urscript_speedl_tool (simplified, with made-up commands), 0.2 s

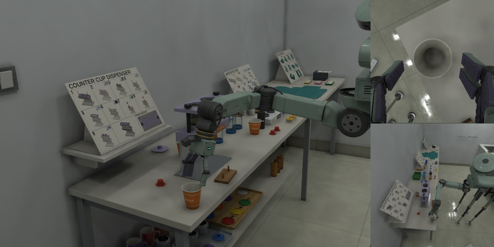R 8 573 1203, -26 95 -17, -53 0 85, 90. Base. Camera 682, -1 29 96, 100 4 0

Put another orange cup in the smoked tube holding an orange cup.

speedl(in_tool([0.000, 0.002, 0.101, 0.00, 0.00, 0.00]), a=5)
rq_move(63)
set_base([0.000, 0.000, 0.00])
